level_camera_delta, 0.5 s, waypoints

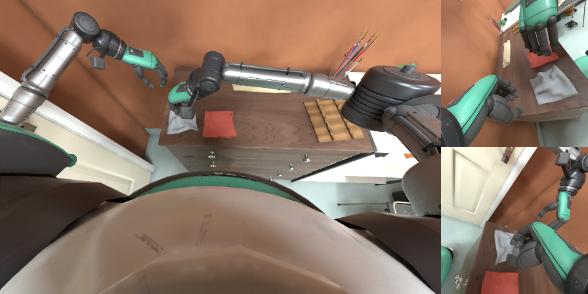R -122 429 299, 0 100 1, -93 -1 37, 22, tips 15 28 124, 21 65 125, 4 66 125, -12 66 121, -27 68 109. L -246 428 435, 0 100 -1, -97 0 -25, 23, tips 15 -28 124, 21 -66 125, 4 -66 125, -13 -66 122, -28 -68 109. Base. Head 6 66. Camera 720, 0 92 38, 100 0 0

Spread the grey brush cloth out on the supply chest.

R484502502500493499506t500497500i500503500m500503500r500502500l500503500 L515502491500505499506t500503500i500498500m500498500r500498500l500498500 B500500500
